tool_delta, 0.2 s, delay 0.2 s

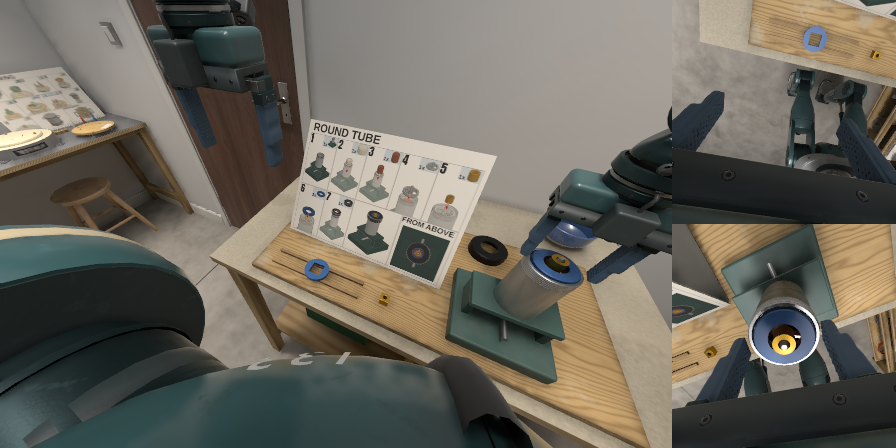R 326 262 197, 0 100 0, 80 0 -60, 70. L -132 134 291, 0 100 0, 89 0 -45, 110. Base. Camera 1284, 0 69 72, 100 0 0

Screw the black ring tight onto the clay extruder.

R564484474500500500536 L500500500 B500500500
